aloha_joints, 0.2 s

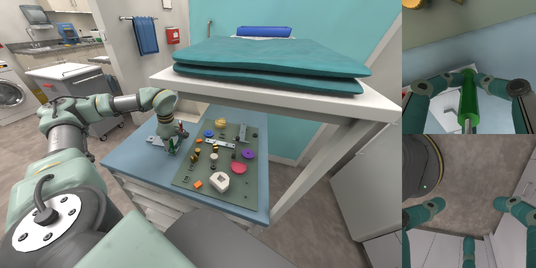R joints 86 102 -78 138 -122 117 -91, 233 -440 57, 0 0 -100, -3 -100 0, 70, tips 0 -43 147, 38 22 147, -37 21 147. L joints 88 78 -83 123 -126 116 -143, 368 392 43, 0 0 -100, -86 -51 0, 15, tips 0 15 146, 13 -8 146, -14 -8 146. Torso joints 303. Base. Head 34 40. Camera 93 48 478, 63 43 -65, 56 -83 0
[1.540, 1.353, -1.451, 2.139, -2.207, 2.021, -2.492, 0.11, 0.000, 0.015, 0.146, 0.013, -0.008, 0.146, -0.014, -0.008, 0.146, 1.507, 1.788, -1.366, 2.416, -2.138, 2.035, -1.583, 0.50, 0.000, -0.043, 0.147, 0.038, 0.022, 0.147, -0.037, 0.021, 0.147, 0.303, 0.000, 0.000, 0.000, 0.599, 0.699]

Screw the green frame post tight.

[1.607, 1.353, -1.530, 2.139, -2.185, 1.992, -2.886, 0.13, 0.000, 0.017, 0.146, 0.015, -0.009, 0.146, -0.016, -0.009, 0.146, 1.505, 1.787, -1.363, 2.416, -2.137, 2.034, -1.582, 0.50, 0.000, -0.043, 0.147, 0.037, 0.022, 0.146, -0.037, 0.022, 0.147, 0.303, 0.000, 0.000, 0.000, 0.598, 0.699]
